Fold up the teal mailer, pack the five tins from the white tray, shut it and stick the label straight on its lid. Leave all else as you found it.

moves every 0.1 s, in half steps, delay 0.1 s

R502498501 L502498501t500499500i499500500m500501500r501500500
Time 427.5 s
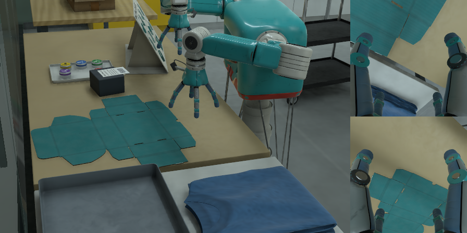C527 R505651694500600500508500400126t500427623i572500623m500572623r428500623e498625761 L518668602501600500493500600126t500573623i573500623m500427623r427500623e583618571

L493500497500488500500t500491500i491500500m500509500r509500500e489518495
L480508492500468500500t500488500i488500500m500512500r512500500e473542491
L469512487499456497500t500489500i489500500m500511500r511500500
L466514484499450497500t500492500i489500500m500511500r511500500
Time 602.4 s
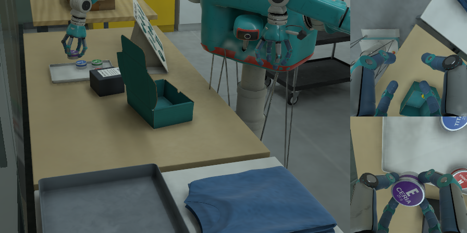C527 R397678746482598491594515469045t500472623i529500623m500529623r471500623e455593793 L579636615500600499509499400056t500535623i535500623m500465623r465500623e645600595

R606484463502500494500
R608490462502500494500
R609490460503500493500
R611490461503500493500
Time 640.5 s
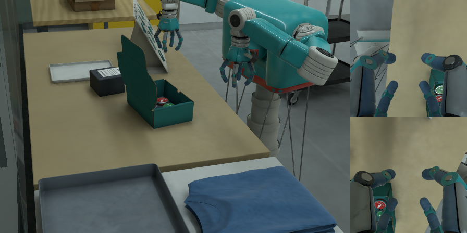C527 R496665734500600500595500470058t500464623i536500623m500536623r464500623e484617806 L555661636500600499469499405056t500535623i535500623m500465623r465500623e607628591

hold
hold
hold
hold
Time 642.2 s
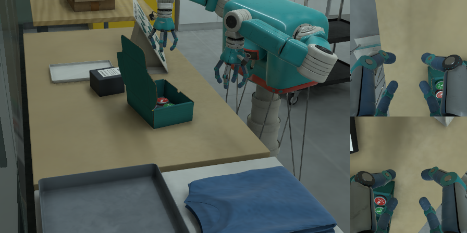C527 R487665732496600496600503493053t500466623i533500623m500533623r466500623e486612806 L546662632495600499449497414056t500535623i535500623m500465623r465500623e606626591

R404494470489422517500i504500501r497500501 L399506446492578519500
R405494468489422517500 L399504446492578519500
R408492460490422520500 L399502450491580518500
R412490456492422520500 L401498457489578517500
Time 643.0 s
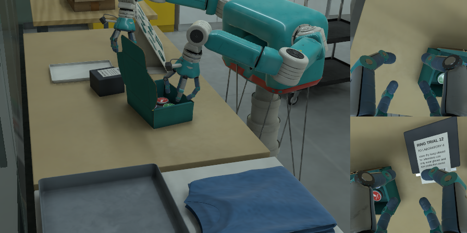C527 R448663713489596474545528585056t500465623i534500623m500535623r466500623e482621793 L503663612473596506405472511056t500535623i535500623m500465623r465500623e586631598

R500492442499476508500 L453492535493524506500
R522494442 L466494551
R532496444499498502500 L470496557
R530498447 L473496556
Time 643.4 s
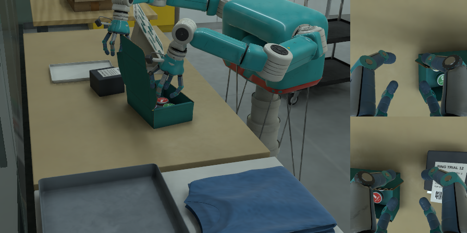C527 R446662700489595471525531592056t500465623i534500623m500535623r466500623e482622781 L491662617470595507410469531056t500535623i535500623m500465623r465500623e576631604

R520498467 L483498536
R509496489
hold
hold
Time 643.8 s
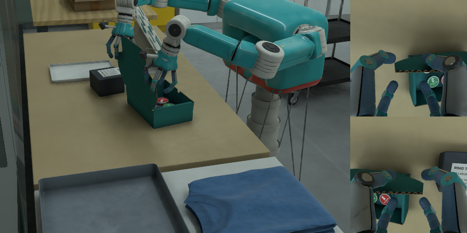C527 R450662692489595471525531592056t500465623i534500623m500535623r466500623e483621775 L487662625470595507410469531056t500535623i535500623m500465623r465500623e572630608

hold
hold
L504498502
hold
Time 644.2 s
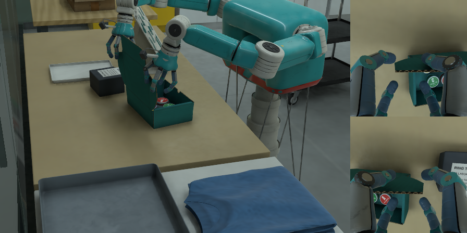C527 R450662692489595471525531592056t500465623i534500623m500535623r466500623e483621775 L487662625469595507410469531056t500535623i535500623m500465623r465500623e572630608

hold
L502496501
hold
hold
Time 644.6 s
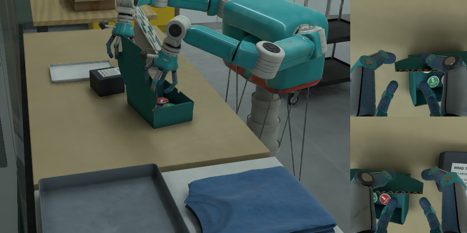C527 R450662692489595471525531592056t500465623i534500623m500535623r466500623e483621775 L488662625469595507410469531056t500535623i535500623m500465623r465500623e572630608

R500498500t500504500i495500500m500495500r504500500 L494496500t500495500i495500500m500506500r505500500
R498498499 L487496499
Rt500504500i495500500r504500500 L491498501t500495500i495500500r505500500
Rt500504500i495500500m500495500r504500500 Lt500495500i495500500m500506500r505500500
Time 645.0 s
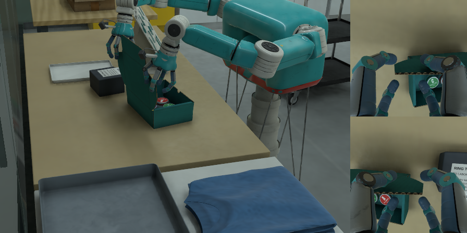C527 R450662692489595471525531592050t500468623i531500623m500532623r468500623e483621775 L486662625469595507410469531049t500531623i532500623m500469623r468500623e571630609

Rt500504500i495500500m500495500r504500500 Lt500495500i495500500m500506500r505500500
Rt500504500i495500500m500495500r504500500 Lt500495500i495500500m500506500r505500500
R502496501t500504500i495500500m500495500r504500500 Lt500495500i495500500m500506500r505500500
Rt500504500i495500500m500495500r504500500 Lt500495500i495500500m500506500r505500500
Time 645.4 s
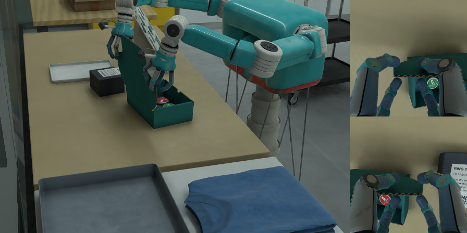C527 R450662692489595471525531592040t500473623i526500623m500526623r473500623e483621775 L486662625469595507410469531037t500525623i526500623m500475623r474500623e570630609

Rt500504500i495500500m500495500r504500500 Lt500495500i495500500m500506500r505500500
Rt500504500i495500500m500495500r504500500 Lt500495500i495500500m500506500r506500500
Rt500504500i495500500m500495500r504500500 Lt500495500i495500500m500506500r506500500
Rt500504500i495500500m500495500r504500500 Lt500495500i495500500m500506500r506500500
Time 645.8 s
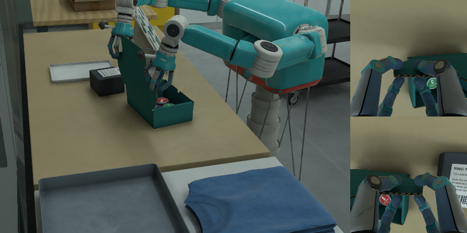C527 R450662692489595471525531592030t500478623i520500623m500521623r477500623e483621775 L486662625469595507410469531024t500519623i521500623m500482624r479500623e570630609

Rt500504500i495500500m500495500r504500500 Lt500495500i495500500m500506500r506500500
Rt500504500i495500500m500495500r504500500 Lt500495500i495500500m500506500r506500500
Rt500504500i495500500m500495500r504500500 Lt500499500i495500500r506500500
Rt500504500i495500500m500495500r504500500 Lt500501500i495500500m500503499r505500499
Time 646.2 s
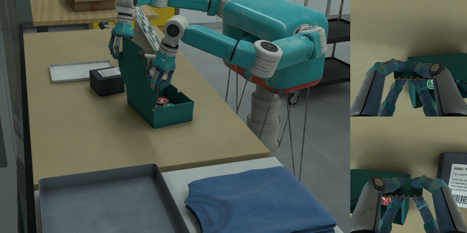C527 R450662692489595471525531592019t500483623i515500623m500515623r481500623e483621775 L486662625469595507410469531012t500514623i515500623m500488624r486500624e570630609

Rt500504500i495500499m500494499r505500500 Lt500498499i497500499m500504498
Rt500504500i496500499m500495499r505500500 Lt500488494i487500492m500516491r514500492
Rt500504500i498500500m500500499r505500500 Lt500483491i479500486m500523485r521500486
Rt500504500i499500500r505500500 Lm500523484r518500487
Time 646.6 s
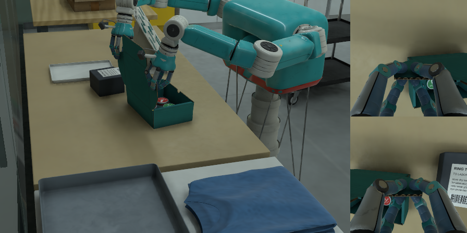C527 R450662692489595471525531592011t500488623i510500623m500511624r486500623e483621775 L486662625470595507410469531008t500513623i511500623m500491623r492500622e570630609

Rt500505497i491500495m500489495r508500496 Li481500488
Rt500512492i480500487m500478487r518500488 Lt500488493i482500489m500522485
R504496502498504499500t500515489i476500482m500474483r523500483 L502494501502496501500r517500488
R507496503496520494500t500511493i481500488m500480488r516500489 L506496502507480499500
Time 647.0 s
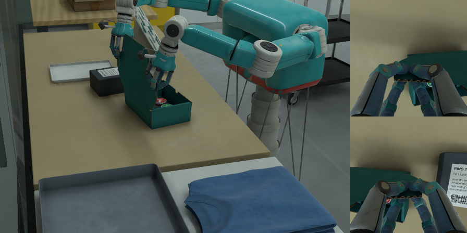C527 R450662692489595471525531592006t500491622i508500622m500510623r491500622e483621775 L486662625470595507410469531005t500510622i510500622m500492623r493500622e570630609

R509496504496536490500t500508495i485500490m500484490r512500492 L510496506512464498500
R511496505495544487500i484500490m500483490r513500491 L512496507513456499500
R513494505495544487500r514500491 L512496507513456499500i482499488r518499487
R515496506495544487500t500511493i481500487m500480487r517500488 L513496510514456497500t500487492i481499487m500522484r519499486
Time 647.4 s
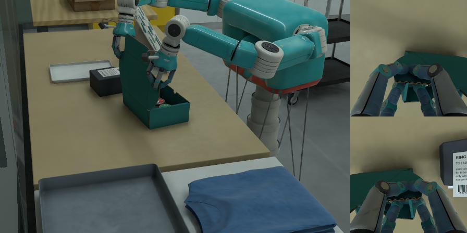C527 R452662693489595471547531583004t500492621i508500622m500509622r491500622e483621776 L487662625470595508405469508003t500510622i510500622m500493622r493500622e571631608

R517496505495546487500t500512492i478500485m500478485r520500486e501488513 L514496512512454496500t500486491i480499486m500523482r521499485
R518496503494546489500t500514491i476500483m500476483r522500484 L516496513512454498500i481499487m500523483r521499485
R520496504496546490500t500513491 L516496513511454500500t500487492i481499487r521499485
R520496504496548490500m500476482 L516496513512452498500i481499487r521499485
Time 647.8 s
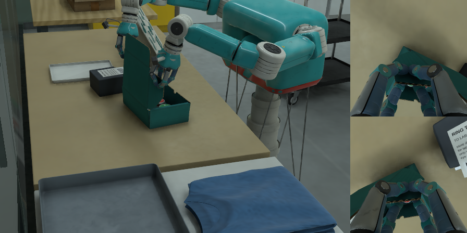C527 R455662693488595471573528562002t500492621i508500622m500508622r491500622e483619778 L490662628470595506408472474002t500509621i509500621m500494622r493500622e573631607

R519498506496548490500 L515498515510452497500i480499487m500523482r521499484
R520498504493548491500t500512492 L515498517509452499500i481499487r522499484
R523498503492548493500i476499482r523499483 L515498517510452502500i481499487m500523483r522499484
R523500501493548495500 L514500519509452504500i481498487r522499484
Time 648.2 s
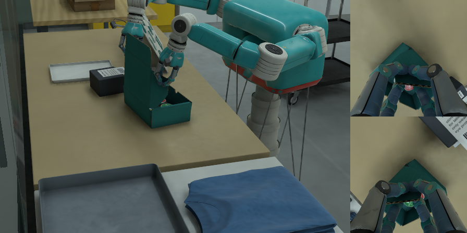C527 R459662693485595472592524532001t500493620i508500622m500508622r490500622e483618779 L492662632469595503421476443001t500508621i509500621m500494622r492500622e574631606

R524500499493548497500 L514500519507452505500i481498488r522498484
R525500497491548496500 L513500521507452505500t500489493i481498488r522498484
R525500497489548495500 L512500522508452507500i481498488r522498484
R526504495486548497500 L512504524509452510500i481498488m500522483r522498484
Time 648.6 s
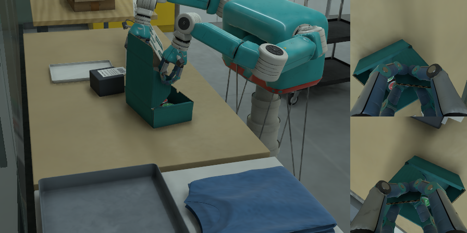C527 R464663693478594474597522499001t500494620i508500622m500508622r490500622e483616779 L495662636466594497446478419001t500508621i509500621m500494622r492500622e574632606

R525504493485546500500 L512504524510452513500i482498488r522498484
R526506494483544500500t500510493i476499482r523499483 L511506526509454515500t500490494i482498488r522498484
R528508496481540503500 L513508527507460516500i482497489r522497484
R532516502482526512500t500510494i476499482m500475481r523499483 L520516525500476522500i481497489r522497484
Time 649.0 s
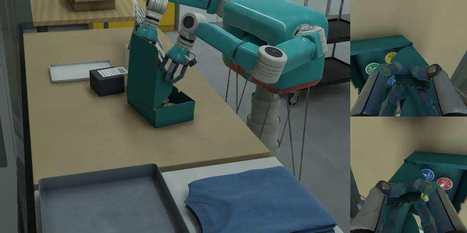C527 R469664691470591473592520465001t500494620i508500622m500508622r490500622e484615778 L497664641461591490478480405001t500507621i510500621m500493622r492500622e574634606

R534518507484510519500i476499482r523499483 L526518521494490526500i481497489r522497484
R523512507490504513500i476499482r523499483 L519512512i482497489r522497484
Ri476499482r523499483 L507502505500500506500i482497488r522497484
R502498501498500499500t500509494i476499483r522499484 Lt500491494i482496488m499523483r522497484
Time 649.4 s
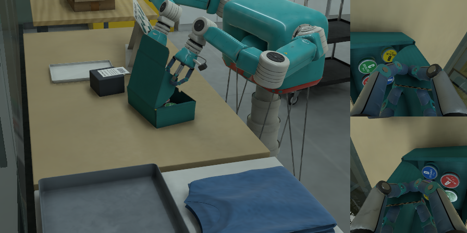C527 R475667692457585468584525453001t500494620i508500622m500508622r491500621e483616780 L500667645450585483491476403001t500507621i510500622m500493622r492500622e576637604

Ri476499483r522499484 L502498501i482496489r521496484
Li482496489r522496484
Li481496488r522496483
R504502502497500501500 L504500502499498502500t500490494i481496487m499524481r523496482
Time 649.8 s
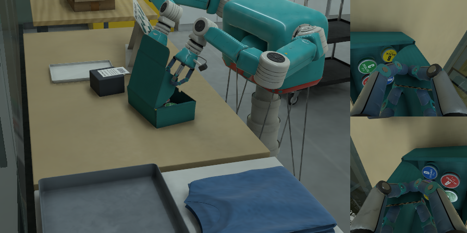C527 R475667692457585468584525453001t500494620i508500622m500508622r491500621e483616780 L500667646449585483491476403001t500507621i510500621m500493622r492500622e576637604

R514512508493502508500t500508495i477499484m500476482r521499485 L513510510496498509500i480496487m499524481r523496482
R523522512489502515500 L522520515495498517500i480496487r523496482
R525528512487502521500 L524526516493498523500i480496487m499525481r523496482
R523530514485500522500 L523528514492500525500i480496487m499525481r523496482
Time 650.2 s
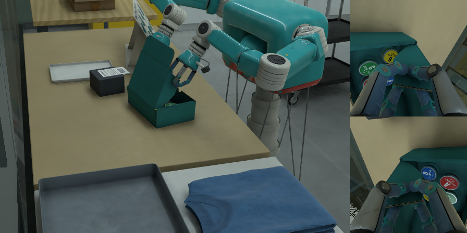C527 R477670693452581465583528451001t500494620i508500622m500508622r491500621e483618781 L503670647444581480494472404001t500507621i510500621m500493622r493500621e578639603

R521532513485498522500i477499483m500475481r521499485e495522507 L521530511489502526500i480495487m499525481r523496482
R519534512486498523500 L520532510488502525500t500491495i480495487m499525481r523496482
R515536511489496526500 L519534508486504524500i480495487r523496482
R513532510491496522500e495548496 L515530506487504521500i480495487r523496482e514522497
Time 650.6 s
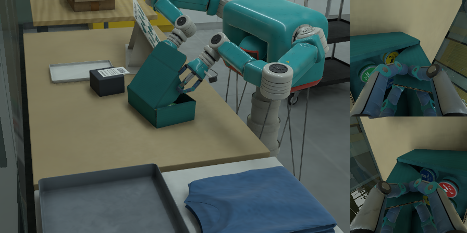C527 R481676695439567457577537448001t500494620i508500622m500508622r491500621e482623781 L507676649430567474499463407001t500507621i510500622m500493622r493500621e581647602

Re497536501 L510516502494502510500i480495487r523495482e509516499
R504504502497500503500 Lt500492495i481495487r523495482
R502500501 L502498501500500500500i481495487r523495482
Lt500492496i481495487r523495483
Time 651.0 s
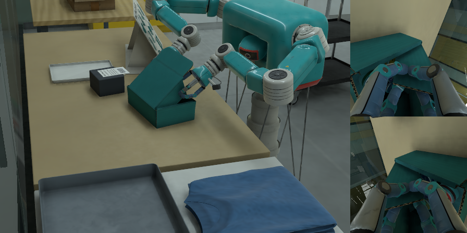C527 R483680696433558453574543448001t500494620i508500622m500508622r491500621e481629780 L509680650424558471501457410001t500507621i510500622m500493622r493500621e583651602

Ri476500482m500474480 Li480495487r523495482
Li480495487r523495482
Rt500505497i483500489m500482488r514500491 Lt500495497i487498492m500517488r516498489
Rt500501500i496500498m500495498r504500499 Lt500499499i497499498m500504498r504499498
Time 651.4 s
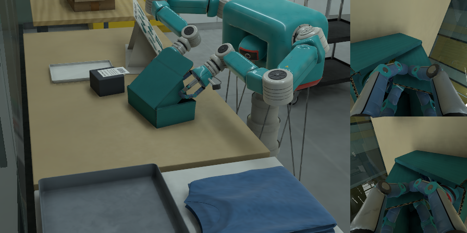C527 R483680696433558453574543448001t500494620i508500622m500508622r491500621e481629780 L509680650424558471501457410001t500507621i510500622m500493622r493500621e582651602

Rt500499500i501500500m500501500r499500500 Lt500501500i501500500m500499500r499500500
Rt500498500i503500500m500502500r498500500 Lt500502500i503500500m500498500r498500500
Rt500497500i504500500m500503500r497500500 Lt500503500i504500500m500497500r497500500
Rt500494500i507500500m500507500r495500500 Lt500506500i506500500m500493500r494500500
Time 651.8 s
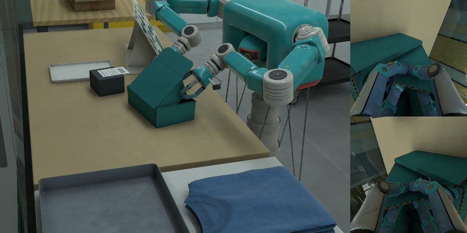C527 R483680696433558453574543448005t500492621i509500622m500510623r489500622e481629781 L509680650424558471501457410005t500509621i511500622m500491623r491500622e583651602

Rt500485502i515500501m500516500r486500501 Lt500515501i514500501m500484500r485500501
Rt500485502i517500501m500513500 Lt500515501i516500501m500486500
Rt500489501i511500500r491500501 Lt500511501i509500501r491500501
Rt500495501i503500501 Lt500503501i502500501
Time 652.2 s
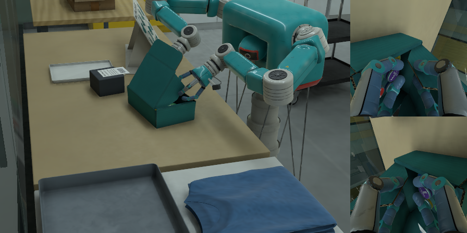C527 R483681696434558453574542448029t500478622i521500623m500521623r479500622e481630781 L509680650424558472501457410029t500523622i522500622m500480623r480500622e583651602

R510490506t500500501 L511490505t500499501
R533468524e500508511 L538470513r499500500
R543454543503496499500i499500500 L559454509501504498500
R516464563506486491500 L558462478504514491500
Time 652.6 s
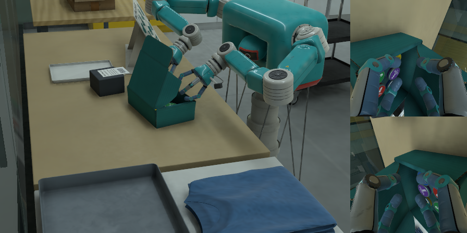C527 R486678698434558453574542448037t500475623i525500624m500525623r476500623e481630782 L512678651424559472501457410036t500525623i525500623m500475623r476500623e583650602

R479482572511478485500 L549484442508522481500
R459490578513472479500 L541492420510528476500
R460492572512472481500 L535494426508528480500
R476494542505482489500 L522494457506518490500
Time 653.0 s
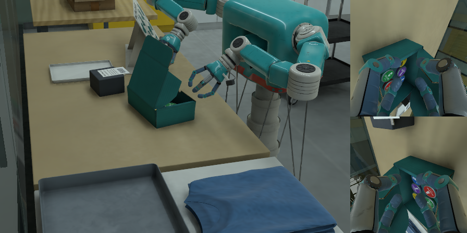C527 R484674713447568449585537462036t500475624i525500623m500525623r476500623e483624805 L523674642428568486483463409036t500525623i525500623m500475623r476500623e603640591

R493496512 L508496486
hold
R500496500
R505492493504502500500t500494500i506500500m500505501r494500501e497488481 L498492510497498497500t500506500i506500500m500494501r494500501
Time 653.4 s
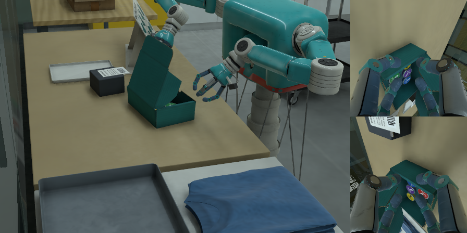C527 R481674718455572446589534470036t500475624i525500623m500525623r476500623e486622815 L525674636431572493474467409036t500525623i525500623m500475623r476500623e614636589

R517486468518502499500m500506501r493500501e486472434 L487484536489498485500i507500500r493500501e423488514
R528480447529500497500m500506500r494500500 L479480556482500475500t500505500m500494500r494500500
R525478443530500495500i503500500 L474476558479500472500m500497500
R515482452523500496500 L477480547482498475500
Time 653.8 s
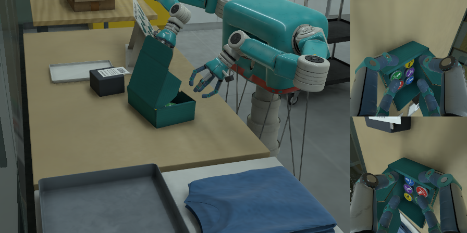C527 R484672712456578455589536474046t500470624i530500623m500530623r470500623e484617803 L523672643438578488471463412047t500530623i530500623m500470623r470500624e600634592

R495486464512500498500 L471484523491498485500
R481490473505502498500 L468490500
R476492475 L465492490499500497500
R476492475 L465492490
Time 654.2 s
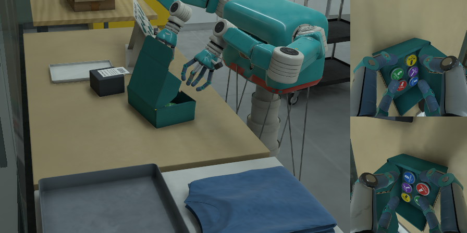C527 R483670704457583465590537477048t500470624i531500623m500531623r469500623e483614791 L517669648448583481467460415048t500531623i531500623m500469623r469500623e585631599

R473492476501500498500 L465492490501500498500
R473490476 L465492490
R473490476e502496479 L465490490501500498500
R478492480502500501500 L470492490
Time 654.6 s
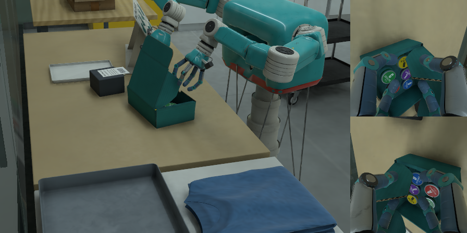C527 R478669698458584466591536477049t500470624i531500623m500531623r469500623e483615787 L509668645449584481466460415048t500531623i531500623m500469623r469500623e582631601

R489494489 L483494495
R499498497
hold
hold
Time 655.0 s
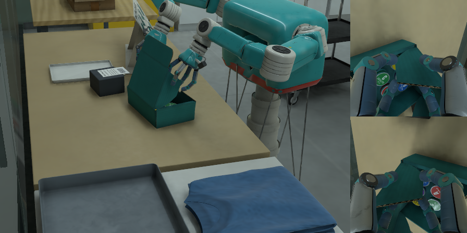C527 R474668695458585467591536478049t500470624i531500623m500531623r469500623e483614784 L504668644450585481466461415048t500531623i531500623m500469623r469500623e580631602

hold
Rt500503499i497500499m500499500r501500500 Lt500498500i498500500m500502500r501500500
Rt500506499i494500499m500496500r504500500 Lt500494500i494500500m500505500r505500500
Rt500506500i495500500 Lm500505500
Ri496500500m500496500r504500500 Lt500494500i494500500m500505500r505500500
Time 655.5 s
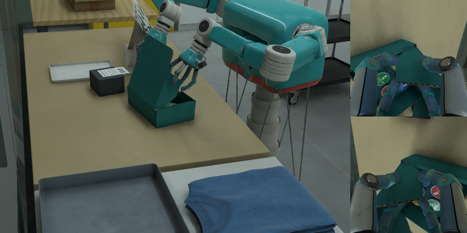C527 R474668695458584467591536478043t500473623i528500623m500530623r471500623e483614784 L504668644450584481466461415042t500527623i528500624m500472623r471500623e580631602

Rt500504500i496500500m500496500r504500500 Lt500495500i494500500m500505500r505500500
Rt500505500i495500500m500496500r504500500 Lt500495500i494500500m500505500r505500500
Rt500505500m500496500r504500500 Lt500495500i494500500m500505500r505500500
Rt500505500i495500500m500496500r504500500 Lt500495500i494500500m500506500r505500500
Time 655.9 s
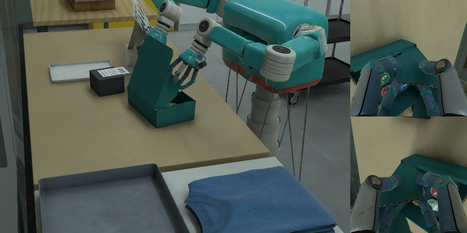C527 R474668695458584467591536478033t500479623i523500623m500525623r475500623e483615784 L504668644450584481466461415030t500521623i522500624m500477623r477500623e580631602

Rt500505500i495500500m500496500r504500500 Lt500495500i494500500m500506500r505500500
Rt500505500i495500500m500496500r504500500 Lt500495500i494500500m500506500r505500500
Rt500505500i495500500m500496500r505500500 Lt500495500i494500500m500506500r505500500
Rt500505500i495500500m500496500r505500500 Lt500495500i493500500m500506500r505500500
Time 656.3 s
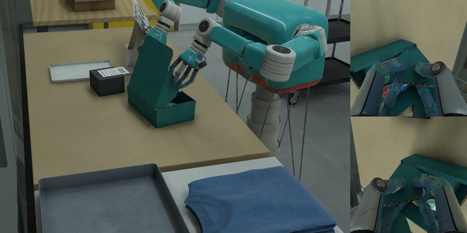C527 R474668695458584467591536478022t500485623i518500623m500521623r479500623e483615784 L504668644450584481466461415018t500515623i515500624m500484624r482500623e580631602

Rt500505500i495500500m500495500r505500500 Lt500495500m500506500r505500500
Rt500504500i495500500m500495500r505500500 Li496500499m500505499r505500500
Ri495500500m500495500r505500500 Lm500501499r505500500
Ri496500500m500495500r505500500 Lt500497498i495500497m500505497r504500498
